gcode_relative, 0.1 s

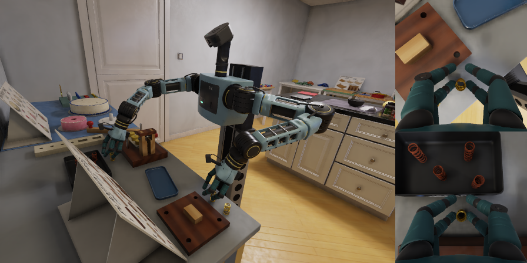R 621 6 41, 46 10 -88, 21 -98 0, 15, tips 19 -15 131, 19 16 131, -19 17 131, -19 -16 131. L 311 406 40, 41 -22 -88, -46 -89 0, 14, tips 19 14 130, 19 -16 131, -19 -17 131, -19 16 131. Base. Camera 616 859 494, -43 -82 -38, -90 44 7

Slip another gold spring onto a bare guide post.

T1 G91 G1 X0.1 Y0.0 Z9.9 A0.0 B0.0 C0.0 S14.4
T2 G91 G1 X0.1 Y0.0 Z10.0
